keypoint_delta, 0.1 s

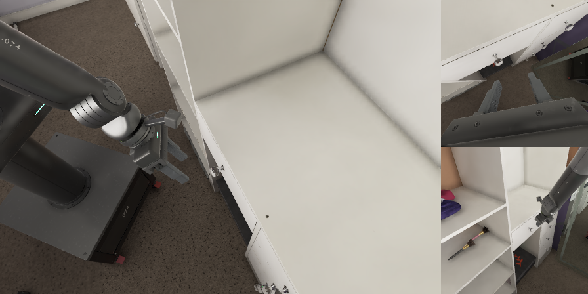R -116 522 232, 50 85 -17, 16 -29 -94, 58. Camera 1336, -4 88 47, 100 5 0

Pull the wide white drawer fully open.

R517534493499490542523503545
